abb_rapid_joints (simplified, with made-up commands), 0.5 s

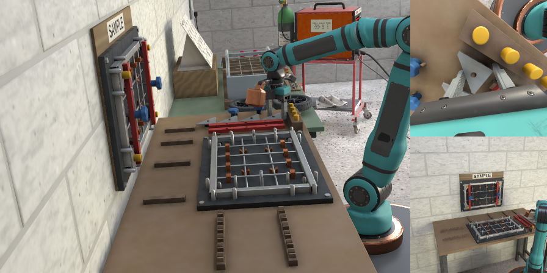R joints 34 -19 127 0 72 -84, 379 -211 27, 0 0 -100, -77 64 1, 61. Camera 380 1728 663, 14 -93 -34, -99 -12 -8
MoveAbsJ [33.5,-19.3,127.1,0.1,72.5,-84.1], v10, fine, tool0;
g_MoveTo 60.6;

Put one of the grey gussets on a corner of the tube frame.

MoveAbsJ [32.9,-20.1,125.3,0.1,75.1,-83.5], v20, fine, tool0;
g_MoveTo 50.7;
